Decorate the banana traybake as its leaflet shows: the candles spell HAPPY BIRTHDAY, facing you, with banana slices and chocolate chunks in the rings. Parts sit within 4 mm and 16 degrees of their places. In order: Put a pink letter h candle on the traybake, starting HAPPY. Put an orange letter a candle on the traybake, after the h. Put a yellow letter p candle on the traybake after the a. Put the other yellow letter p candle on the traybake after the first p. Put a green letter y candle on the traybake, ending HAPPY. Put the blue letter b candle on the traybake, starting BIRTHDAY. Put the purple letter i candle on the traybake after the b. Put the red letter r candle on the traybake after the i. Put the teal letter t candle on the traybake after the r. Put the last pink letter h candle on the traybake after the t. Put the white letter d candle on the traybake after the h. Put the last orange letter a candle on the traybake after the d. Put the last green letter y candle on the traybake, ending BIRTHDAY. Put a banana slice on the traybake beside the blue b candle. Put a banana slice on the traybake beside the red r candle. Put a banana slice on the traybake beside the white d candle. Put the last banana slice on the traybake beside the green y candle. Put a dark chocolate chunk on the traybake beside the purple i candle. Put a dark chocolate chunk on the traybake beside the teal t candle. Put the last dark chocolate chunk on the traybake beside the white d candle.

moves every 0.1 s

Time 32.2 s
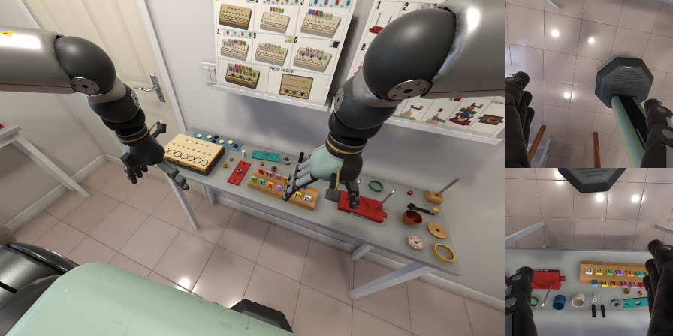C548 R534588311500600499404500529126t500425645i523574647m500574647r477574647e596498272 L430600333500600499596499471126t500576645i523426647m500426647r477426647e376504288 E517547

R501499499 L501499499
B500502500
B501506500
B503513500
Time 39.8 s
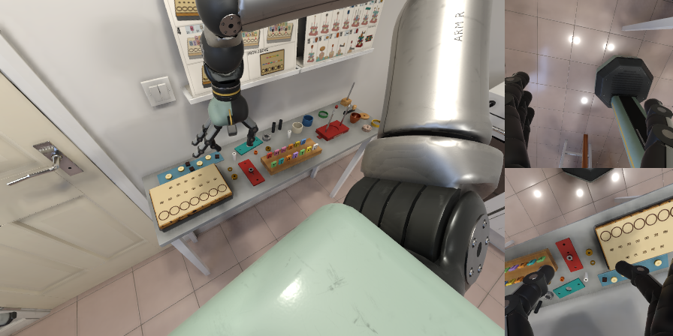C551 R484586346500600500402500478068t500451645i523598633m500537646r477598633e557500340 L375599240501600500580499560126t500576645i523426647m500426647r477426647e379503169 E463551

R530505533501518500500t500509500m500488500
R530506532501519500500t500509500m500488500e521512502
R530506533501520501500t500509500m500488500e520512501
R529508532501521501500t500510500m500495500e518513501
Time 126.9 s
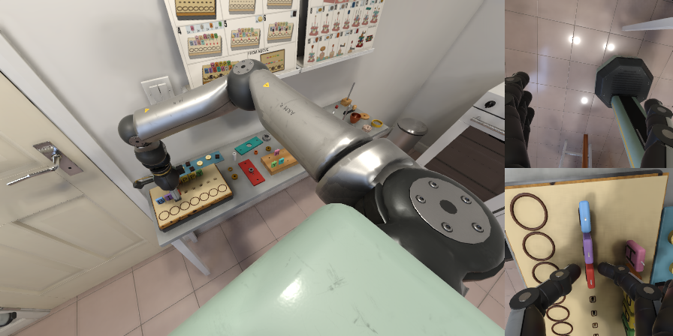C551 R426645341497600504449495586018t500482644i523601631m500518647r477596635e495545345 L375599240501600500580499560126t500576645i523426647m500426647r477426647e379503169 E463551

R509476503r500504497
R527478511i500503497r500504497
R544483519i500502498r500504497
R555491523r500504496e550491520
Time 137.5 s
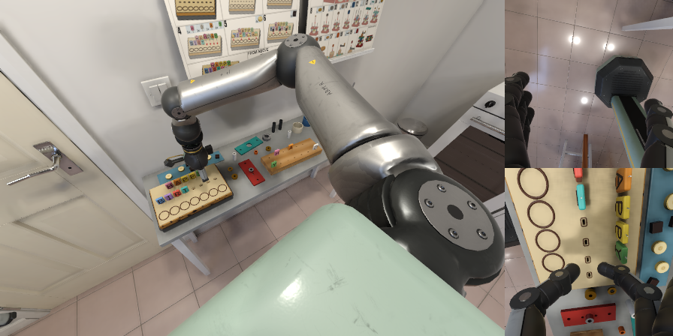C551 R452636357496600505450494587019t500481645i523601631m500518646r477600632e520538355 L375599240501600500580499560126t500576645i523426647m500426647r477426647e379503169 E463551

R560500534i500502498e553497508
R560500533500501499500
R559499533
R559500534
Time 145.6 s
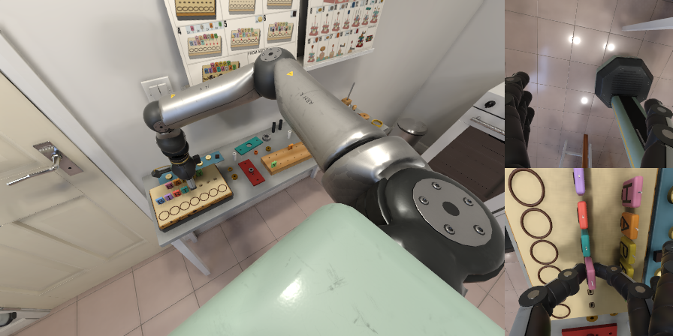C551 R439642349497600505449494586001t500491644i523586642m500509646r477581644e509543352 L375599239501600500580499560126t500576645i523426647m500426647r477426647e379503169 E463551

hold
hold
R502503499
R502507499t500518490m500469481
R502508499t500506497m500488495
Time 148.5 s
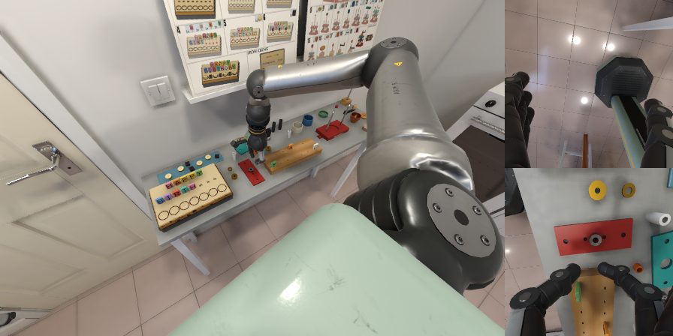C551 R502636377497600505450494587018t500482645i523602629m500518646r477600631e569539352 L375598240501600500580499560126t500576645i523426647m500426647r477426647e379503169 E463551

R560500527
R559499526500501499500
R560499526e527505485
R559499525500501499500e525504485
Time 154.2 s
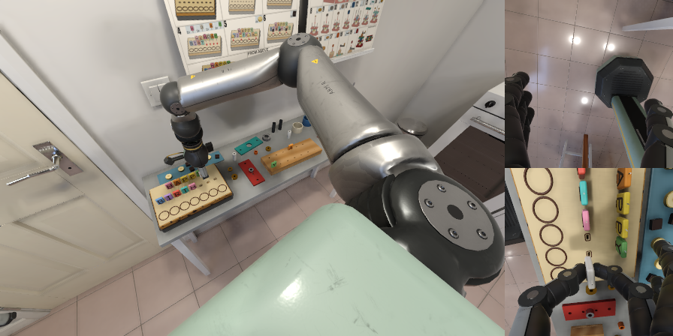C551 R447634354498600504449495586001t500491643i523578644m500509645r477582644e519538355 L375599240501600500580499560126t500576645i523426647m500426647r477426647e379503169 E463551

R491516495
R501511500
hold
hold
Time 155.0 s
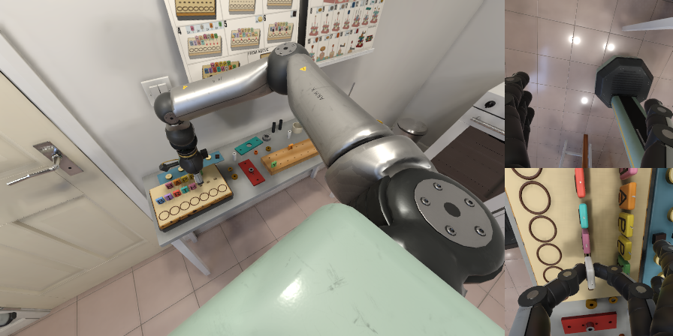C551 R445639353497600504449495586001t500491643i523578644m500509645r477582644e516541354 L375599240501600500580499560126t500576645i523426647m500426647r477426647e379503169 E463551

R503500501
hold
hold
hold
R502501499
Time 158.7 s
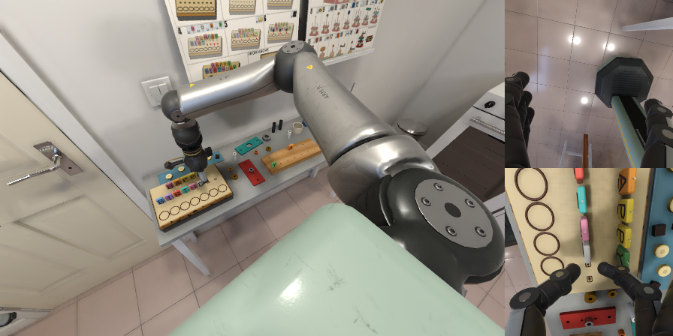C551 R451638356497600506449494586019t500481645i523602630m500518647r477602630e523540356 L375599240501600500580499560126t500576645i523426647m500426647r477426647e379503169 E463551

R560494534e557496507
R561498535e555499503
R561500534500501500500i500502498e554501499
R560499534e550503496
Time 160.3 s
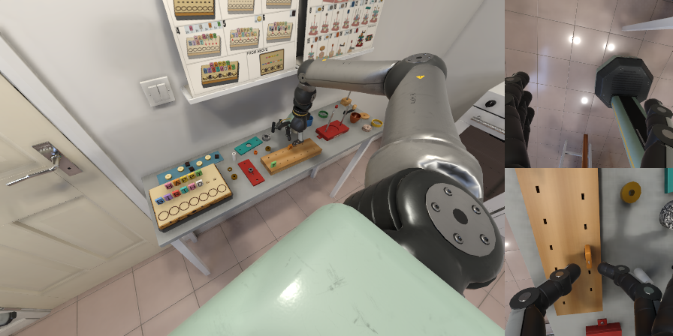C551 R541641408498600504452495588019t500481645i523601631m500518647r477602629e581544347 L375599240501600500580499560126t500576645i523426647m500426647r477426647e378503169 E463551

hold
hold
hold
hold
R498499499
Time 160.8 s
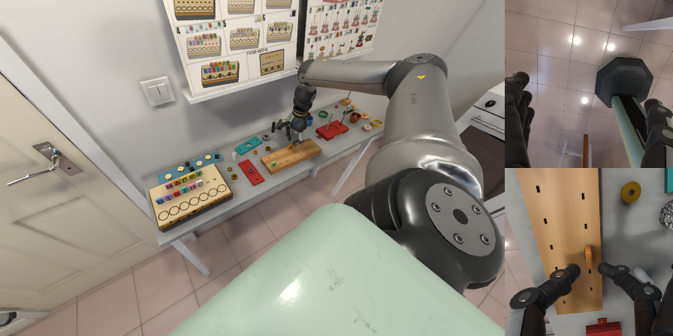C551 R541641408498600504452495588019t500481645i523601631m500518647r477602629e581544347 L375599240501600500580499560126t500576645i523426647m500426647r477426647e378503169 E463551

hold
hold
hold
R501510499
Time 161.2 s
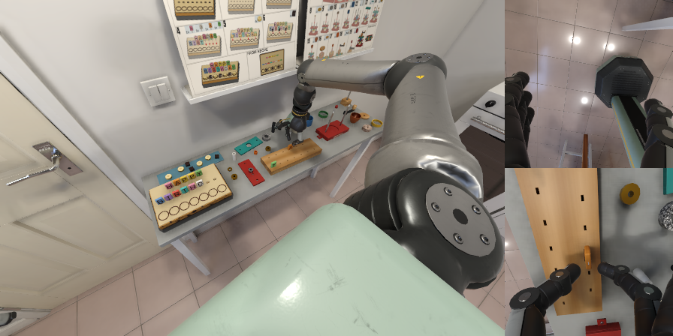C551 R541641408498600504452495588019t500481645i523601631m500518647r477602629e581544347 L375599240501600500580499560126t500576645i523426647m500426647r477426647e378503169 E463551

R501520499t500501500i500502498m500498500
R501522499t500504500m500495500
R500518500m500495500
R500509499t500504500i500502498m500495500
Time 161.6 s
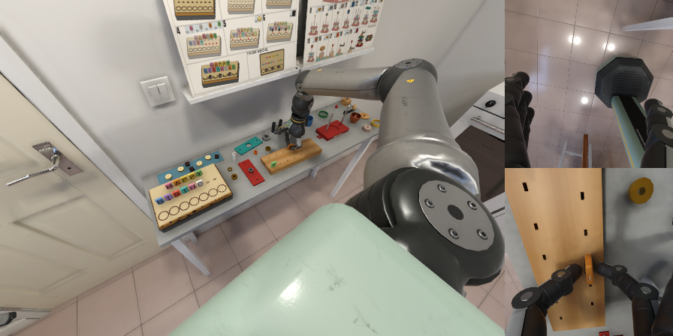C551 R541650408498600504452495588013t500484645i523600631m500514647r477602629e579547348 L375599240501600500580499560126t500576645i523426647m500426647r477426647e378503169 E463551

R500502498t500504500m500495500
Rt500504500m500495500
Rt500504500m500495500
R500497499t500500501m500499499
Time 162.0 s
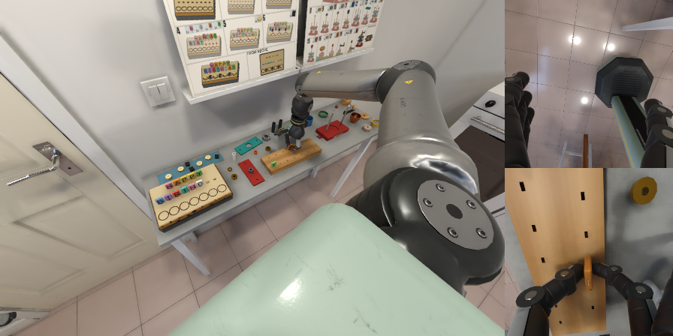C551 R541651408498600504452495588005t500487645i523600632m500510647r477602629e579547348 L375599240501600500580499560126t500576645i523426647m500426647r477426647e378503169 E463551

R500491499t500509496i500501499m500484492r500498502
R500483499t500519490i500498501m500470482r500495504
R499474498t500526484i500495504m500462473r500494505
R495469495i500494505m500463474r500494505
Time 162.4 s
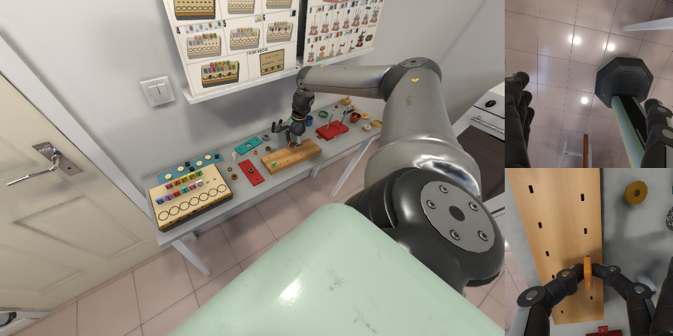C551 R541644408498600505452495588001t500489644i523595635m500508646r477598632e580545347 L375599240501600500580499560126t500576645i523426647m500426647r477426647e378503169 E463551

R477469485i500496503r500494505e498487500
R457472475t500524486i500497502r500493505e492486503
R445480468i500497502r500493504e485491507
R442490466r500493504e478494510
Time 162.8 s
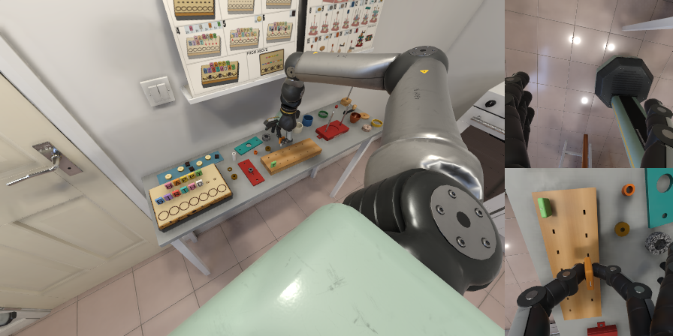C551 R525633399498600505452494588001t500490644i523590639m500508646r477590638e578541348 L375599240501600500580499560126t500576645i523426647m500426647r477426647e378503169 E463551

R440496465500499500500i500497502r500493504e471493512
R441498464r500493504e468493512
R441498464499499501500r500493504e463494512
R441499464499498501500r500493503
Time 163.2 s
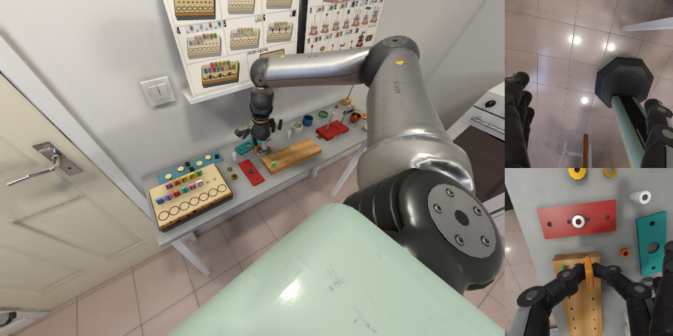C551 R498632384498600505451495587001t500490644i523588641m500508646r477583643e564538353 L375599240501600500580499560126t500576645i523426647m500426647r477426647e379503169 E463551

R441499465
R440499465
R442499465500499501500e448498505
R442500464e444497501
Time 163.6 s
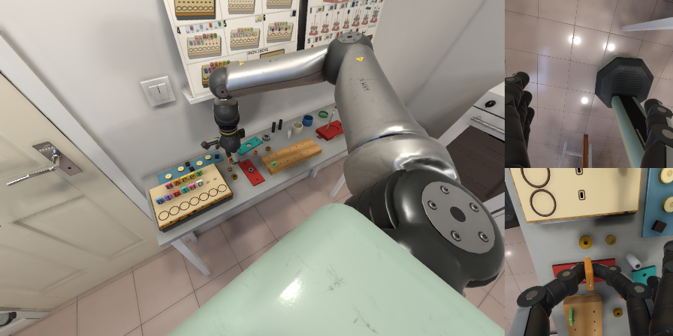C551 R472632369498600505450495586001t500490644i523587641m500508646r477578645e543537357 L375599240501600500580499560126t500576645i523426647m500426647r477426647e379503169 E463551

R445503466e443500497
R451507470
R469512481
R489517493500499500500
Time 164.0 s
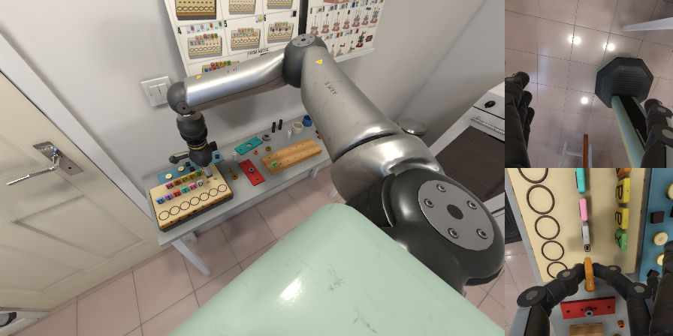C551 R452636357498600505450495586001t500490644i523587641m500508646r477577645e523539356 L375599240501600500580499560126t500576645i523426647m500426647r477426647e379503169 E463551

R500512499
R502504500500500501500
hold
R501499500
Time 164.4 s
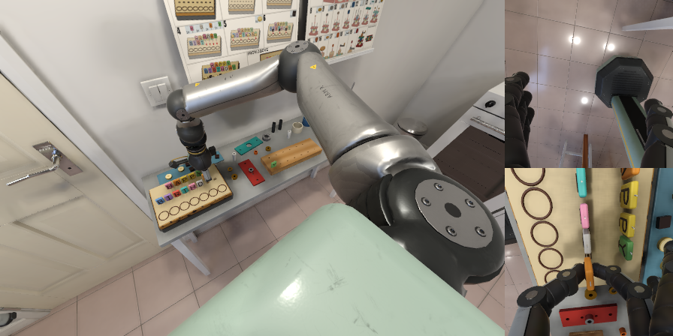C551 R451639356498600505449495586001t500490644i523587641m500508646r477577645e521541355 L375599239501600500580499560126t500576645i523426647m500426647r477426647e379503169 E463551

hold
hold
R502499501
R503499501
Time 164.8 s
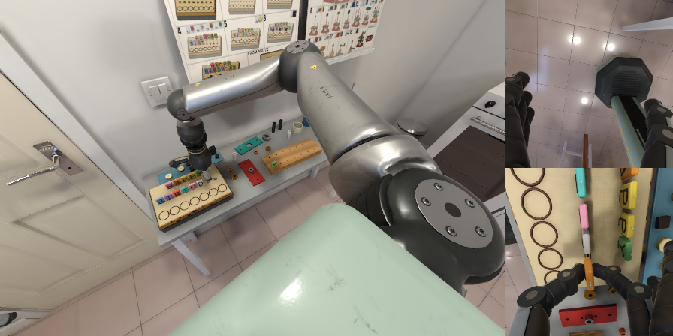C551 R451639356497600505449495586001t500490644i523587641m500508646r477577645e522541356 L375599240501600500580499560126t500576645i523426647m500426647r477426647e379503169 E463551

hold
hold
hold
R502502500
R502505500
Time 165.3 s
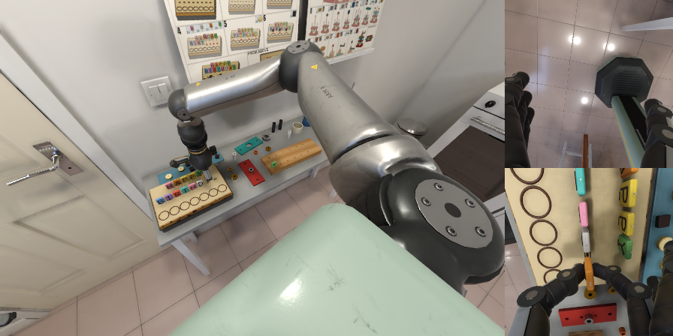C551 R452639357497600505449495586001t500490644i523587641m500508646r477577645e522541356 L375599240501600500580499560126t500576645i523426647m500426647r477426647e379503169 E463551

R501505501
R500502503
R501501501
R502501498
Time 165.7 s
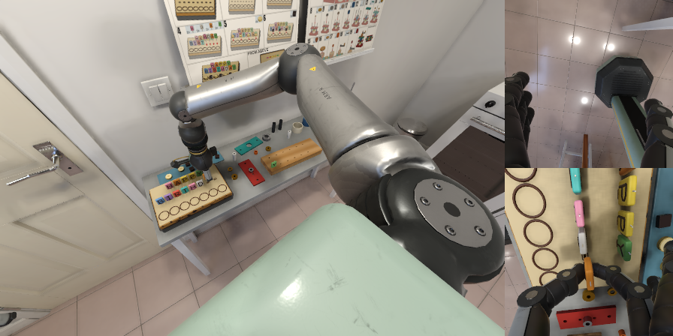C551 R451641357497600505449495586001t500490644i523587641m500508646r477577645e522542356 L375599239501600500580499560126t500576645i523426647m500426647r477426647e379503169 E463551

R503501496
R503501495
R501501500
R499501504
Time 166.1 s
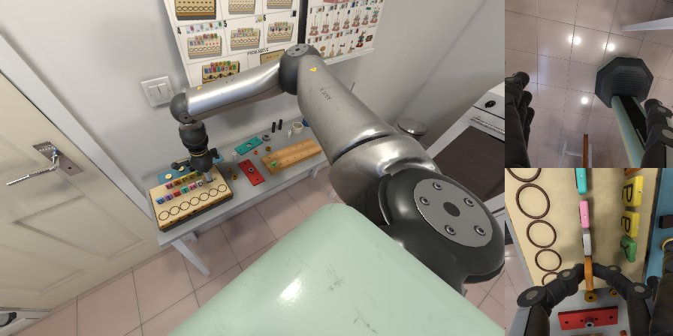C551 R452642357497600505449494586001t500489644i523587641m500508646r477577645e522542356 L375599239501600500580499560126t500576645i523426647m500426647r477426647e379503169 E463551

R500501502
R501501499
R502501498
hold
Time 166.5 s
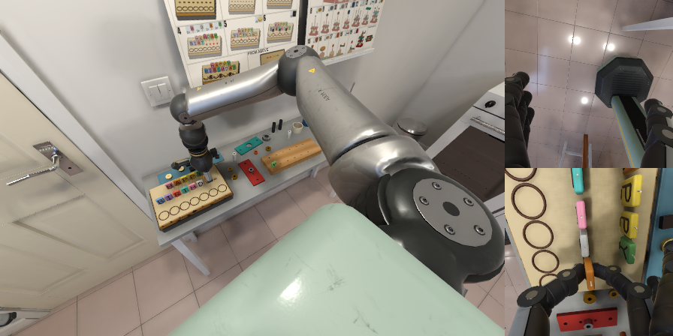C551 R452642357497600505449495586001t500490644i523587641m500508646r477577645e522543356 L375599239501600500580499560126t500576645i523426647m500426647r477426647e379503169 E463551

hold
hold
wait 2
R502499499
hold
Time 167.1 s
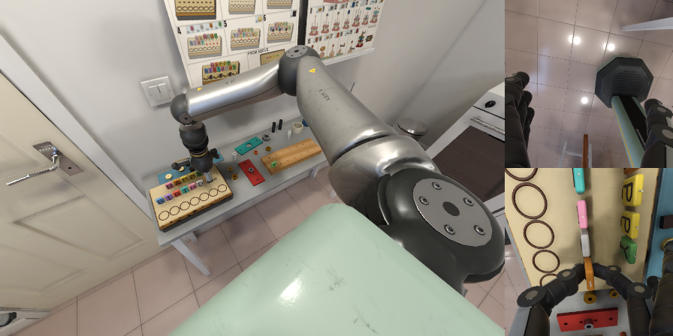C551 R452642357497600505449494586001t500490644i523587641m500508646r477577645e522543356 L375599239501600500580499560126t500576645i523426647m500426647r477426647e379503169 E463551

R501499499
hold
hold
R502503499
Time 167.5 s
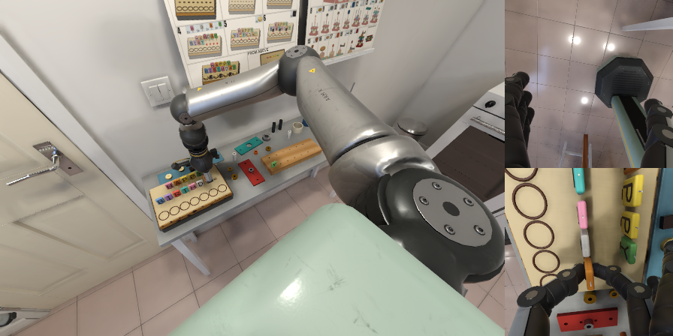C551 R452643357497600505449494586001t500490644i523587641m500508646r477577645e522543356 L375599239501600500580499560126t500576645i523426647m500426647r477426647e379503169 E463551

R502507499t500518490m500470482
R501508499t500506497m500489495
R501507499t500499500m500500501
R501505499m500501500
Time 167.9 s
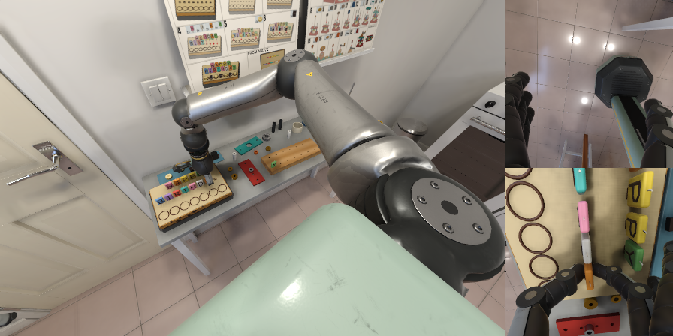C551 R452646357497600505449495586004t500488644i523587641m500510647r477577645e521545356 L375599239501600500580499560126t500576645i523426647m500426647r477426647e379503169 E463551

hold
R502500500t500499500m500500499
R502500500t500497500i500501499m500502499r500502499
Rt500493500i500506496m500506499r500509496
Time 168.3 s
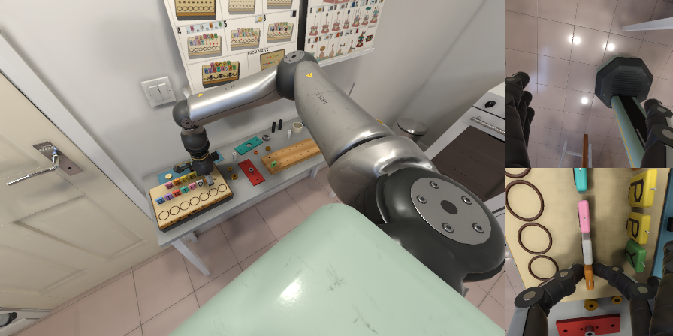C551 R452647357497600505449495586008t500486644i523588641m500512646r477578644e521545356 L375599239501600500580499560126t500576645i523426647m500426647r477426647e379503169 E463551

Rt500493501i500509494m500508500r500516491
Rt500496501i500509493m500505501r500514492
Ri500509493r500513492
R501499499t500498501i500508494r500509493
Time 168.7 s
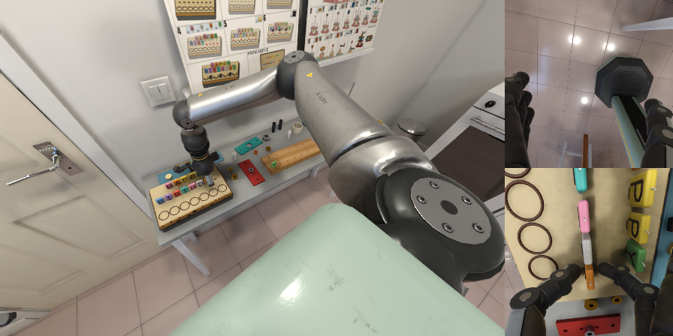C551 R452646357497600505449495586018t500482645i523596635m500518647r477597634e521545356 L375599240501600500580499560126t500576645i523426647m500426647r477426647e379503169 E463551

R501495499i500507494r500508494e497494499
R501484499
R509477502
R529478509i500501499r500503497
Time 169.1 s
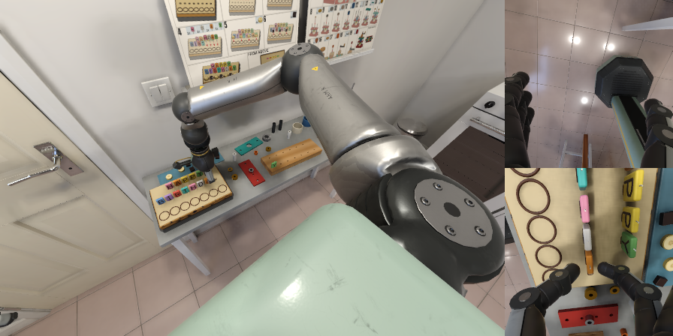C551 R455640358497600505449494586020t500480645i523602630m500518647r477601631e524542356 L375600239501600500580499560126t500576645i523426647m500426647r477426647e379503169 E463551

R547483516t500501500
R557491520500501500500
R561498522499502500500r500503497e555497499
R561500522
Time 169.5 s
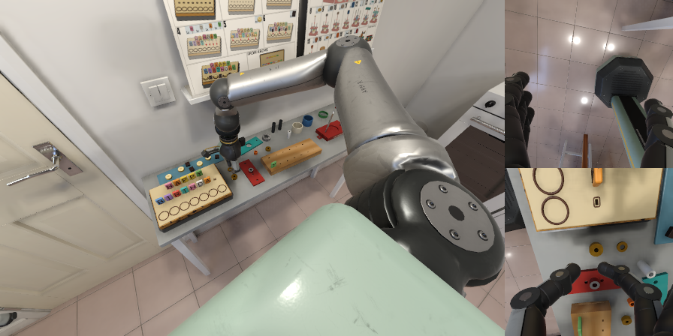C551 R479637366497600504451495587019t500481645i523602629m500518647r477600632e546539357 L375599239501600500580499560126t500576645i523426647m500426647r477426647e378503169 E463551

R561499521500501500500
R561499521500502499500
R560501521t500499500
R560504521500501500500e546505483
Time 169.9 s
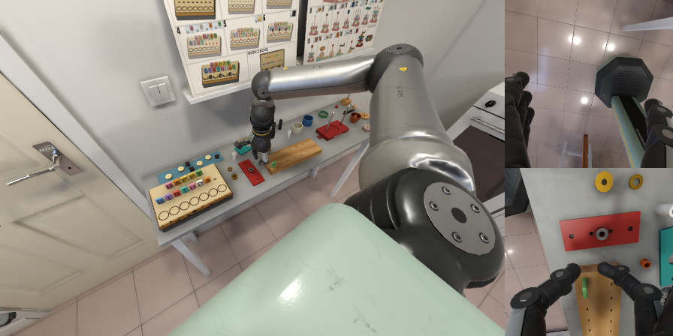C551 R505637376497600504452495588019t500481645i523602629m500518647r477600631e570541352 L375599240501600500580499560126t500576645i523426647m500426647r477426647e379503169 E463551

R553507518500501500500
R536511512
R521513506
R509507502
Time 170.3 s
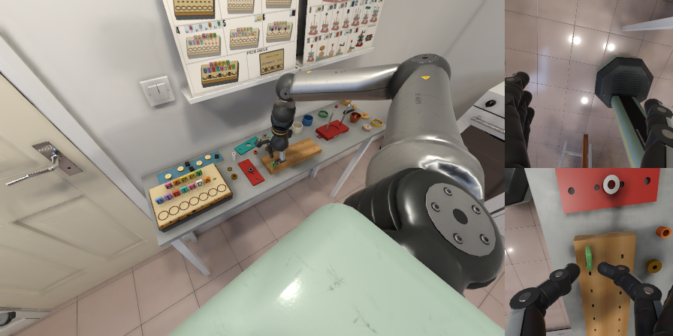C551 R519641381497600504453495588019t500481645i523602629m500518647r477600631e582544346 L375598240501600500580499560126t500576645i523426647m500426647r477426647e378503169 E463551

hold
hold
R500499499
hold
hold
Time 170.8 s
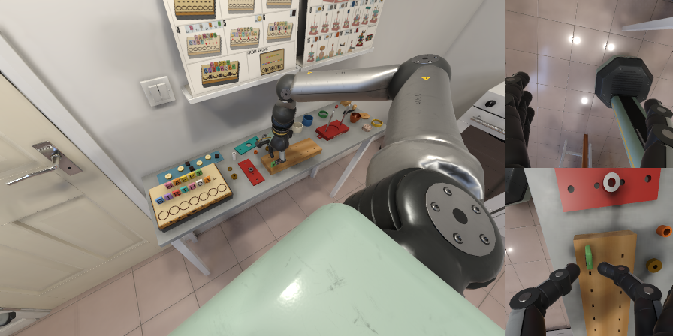C551 R519641381497600504453495588019t500480645i523602629m500518647r477600631e582544346 L375598240501600500580499560126t500576645i523426647m500426647r477426647e379503169 E463551

R499499499
R499499499
hold
hold
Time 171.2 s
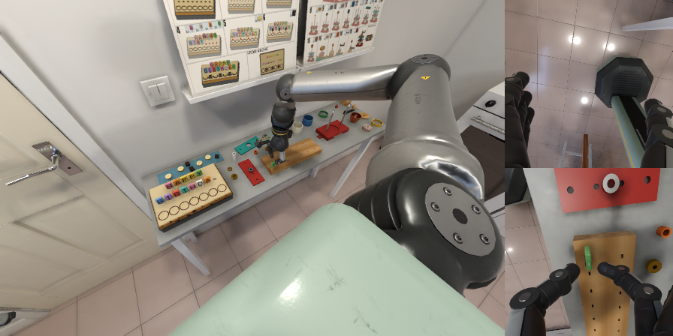C551 R519641381497600504453495588019t500480645i523602629m500518647r477600631e582544346 L375598240501600500580499560126t500576645i523426647m500426647r477426647e379503169 E463551

R501510500
R501519500t500502500m500498500r500502498
R501521499t500506500m500495500
R500516499m500495500
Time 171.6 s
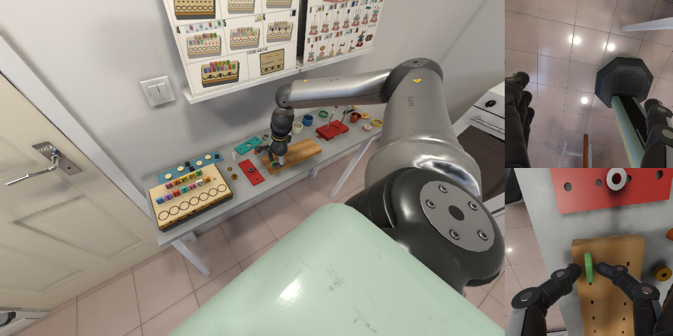C551 R519649381497600504453495588014t500483645i523602629m500515647r477599632e581546347 L375598240501600500580499560126t500576645i523426647m500426647r477426647e379503169 E463551

R500509499501500500500t500506500m500495500r500503497
Rt500506500m500495500
Rt500506500m500495500
Rt500506500m500494500
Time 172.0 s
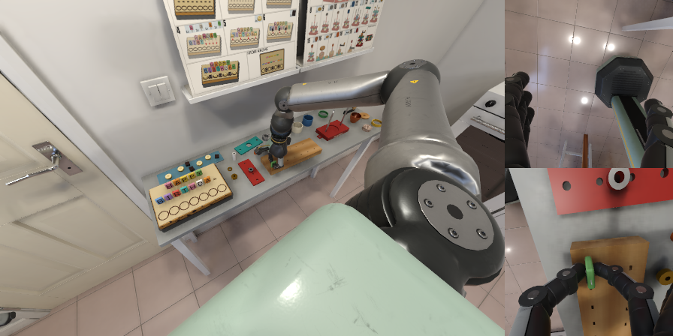C551 R519651381498600505453495588005t500489646i523602629m500511648r477599632e580547348 L375598240501600500580499560126t500576645i523426647m500426647r477426647e379503169 E463551

Rt500506497i500499501m500490496r500503497
Rt500515492i500495504m500475486r500500499
R501495499t500524485i500494505m500463474r500497502
R501488499t500526484i500494505m500462473r500495504
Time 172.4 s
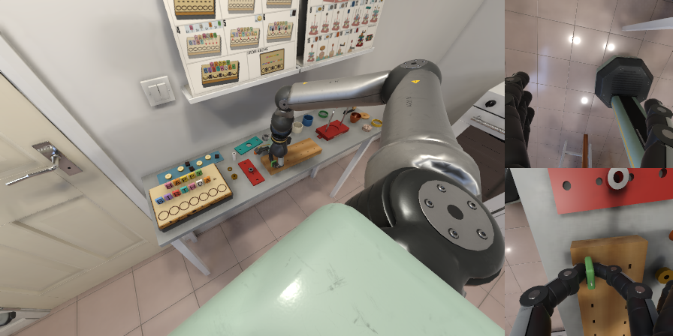C551 R519649381498600505453495588001t500490645i523598633m500509646r477594636e581547347 L375598240501600500580499560126t500576645i523426647m500426647r477426647e379503169 E463551

R500481499t500526484i500494505m500461472r500496503
R500476498i500494505m500461473r500497502
R489472495i500493505r500498501e495487502
R471469489i500494504
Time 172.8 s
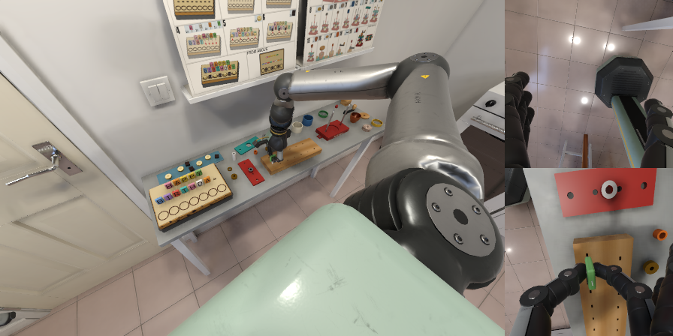C551 R515638380497600505453494588001t500491644i523591639m500509646r477587641e581543347 L375598240501600500580499560126t500576645i523426647m500426647r477426647e378503169 E463551

R455473485
R445483481499499500500i500497502r500503498
R440491479499498500500i500496502
R440496479500498500500e445491515
